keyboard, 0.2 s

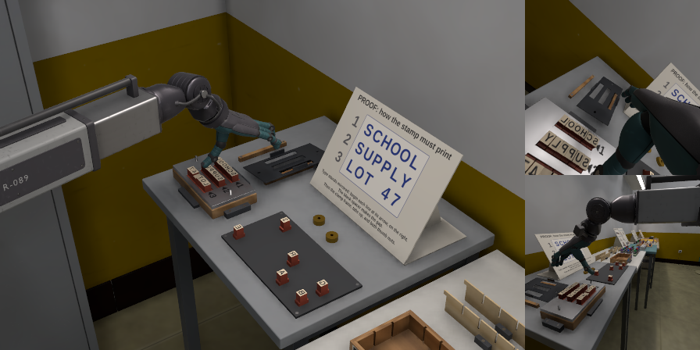R -83 871 1361, 0 100 0, 86 0 52, 93, tips 15 -36 106, 21 130 99, 4 129 104, -13 126 104, -33 120 82. Base. Camera 963, -2 56 83, 100 4 0

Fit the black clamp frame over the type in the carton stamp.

> a1 r1 s1 ring 1 5 -4 little 1 1 -2 B 2 1 0.0
